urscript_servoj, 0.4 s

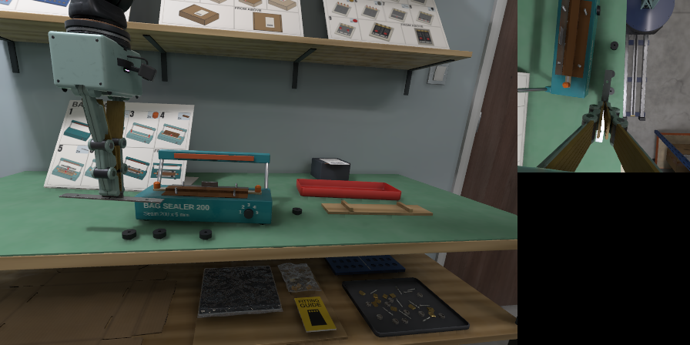R joints 27 38 96 0 44 160, 753 -370 104, 2 -1 -100, 13 99 0, 3. Torso joints 25. Base. Camera 541 101 237, -14 -96 -23, -99 13 4
servoj([0.4752, 0.6630, 1.6798, 0.0061, 0.7734, 2.7875])
rq_move(251)
set_torso([0.025])
set_base([0.000, 0.000, 0.0000])

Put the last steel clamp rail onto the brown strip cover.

servoj([0.5581, 0.5724, 1.8174, -0.0022, 0.7509, 2.7111])
rq_move(255)
set_base([0.000, 0.000, 0.0001])
